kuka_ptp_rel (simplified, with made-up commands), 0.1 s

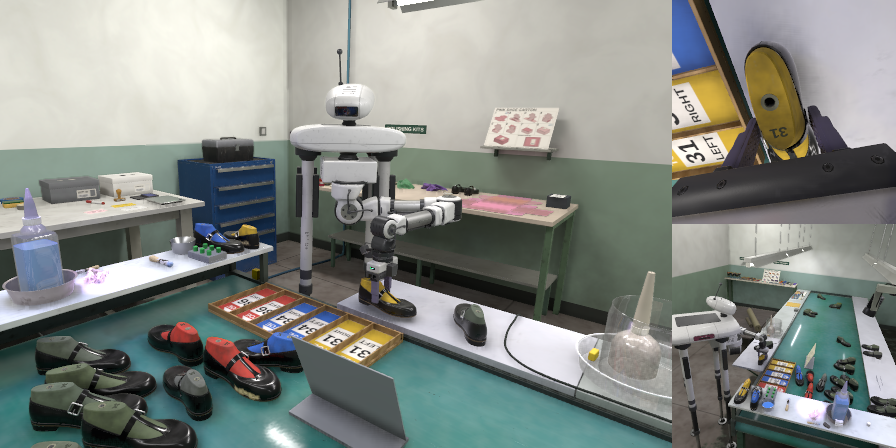R joints -84 93 90 141 89 88 77, 542 75 785, 0 1 -100, -73 69 0, 58. Torso joints 523. Base. Camera 1774 -180 1326, -97 8 -24, 8 100 2

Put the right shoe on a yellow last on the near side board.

PTP_REL {A1 0.00, A2 -0.25, A3 0.76, A4 -0.01, A5 0.76, A6 -0.30, A7 -0.01}
GRIP(68.3)
